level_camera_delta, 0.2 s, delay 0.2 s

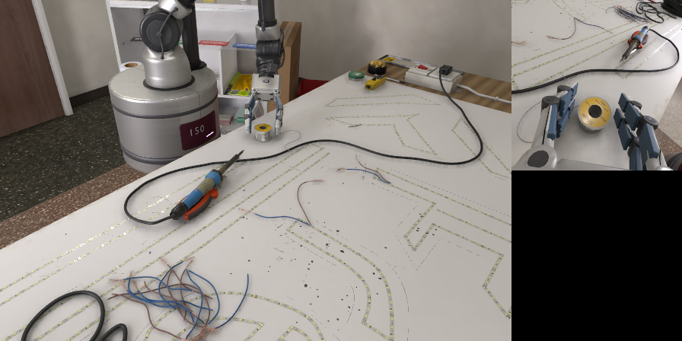R 18 542 1039, -8 59 -80, -100 -1 10, 69. Camera 585, 0 56 83, 100 1 0

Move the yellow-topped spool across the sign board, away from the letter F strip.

R500493500500500500503
